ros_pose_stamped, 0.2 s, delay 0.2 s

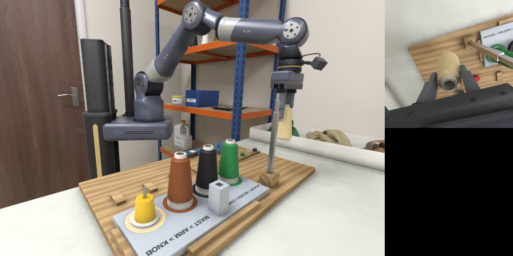R 499 -415 215, 0 0 -100, -83 -55 0, 45. Base. Camera 150 -935 284, 13 97 -21, 99 -13 2
pose: {position: {x: 0.4989, y: -0.4150, z: 0.2152}, orientation: {x: 0.882, y: -0.472, z: -0.001, w: 0.001}}
gripper: {position: 0.0450}
base: {forward: 0.0000, left: 0.0000, turn_left: 0.000}

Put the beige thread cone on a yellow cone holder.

pose: {position: {x: 0.4212, y: -0.4133, z: 0.2531}, orientation: {x: 0.882, y: -0.472, z: -0.002, w: 0.000}}
gripper: {position: 0.0391}
